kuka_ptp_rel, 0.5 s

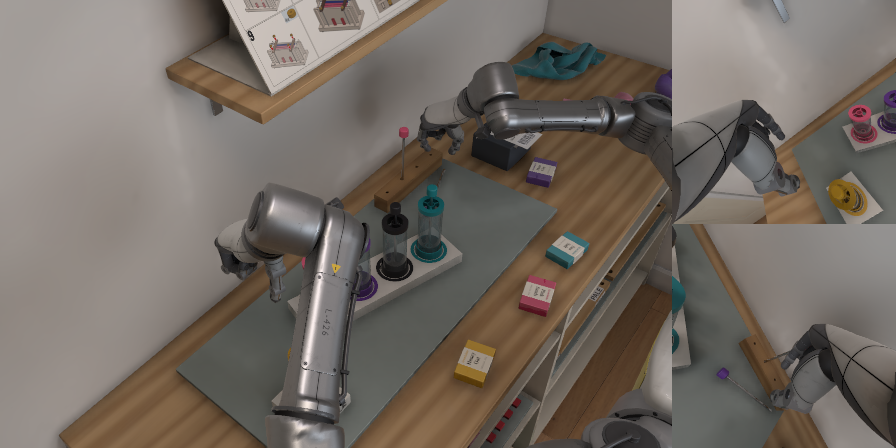R joints 64 65 -46 110 59 -79 29, 710 -309 180, 9 -24 -97, 93 36 0, 23, tips 14 24 134, 16 78 136, 7 47 80, -11 44 71. L joints 84 77 -47 112 83 -88 50, 638 303 345, 0 0 -100, -100 8 0, 41, tips 12 -12 134, 16 -90 136, 7 -47 80, -11 -43 71. Torso joints 648. Base. Camera 92 701 1084, 50 -52 -69, -76 -64 -6

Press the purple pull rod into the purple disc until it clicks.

R: PTP_REL {A1 -3.95, A2 -7.08, A3 -10.37, A4 4.28, A5 -20.75, A6 -3.20, A7 6.41}
R: GRIP(22.0)
R: SET_thumb({thumb_x 0.6, thumb_y 0.9, thumb_z 0.0})
